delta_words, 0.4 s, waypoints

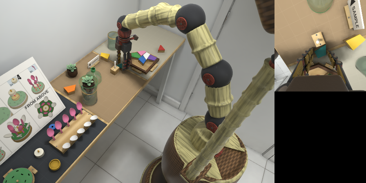R 2 909 998, 0 100 0, -60 0 80, 57. Camera 950, 8 76 65, 99 -10 0

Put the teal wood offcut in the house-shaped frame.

R down 7 tipaway 0
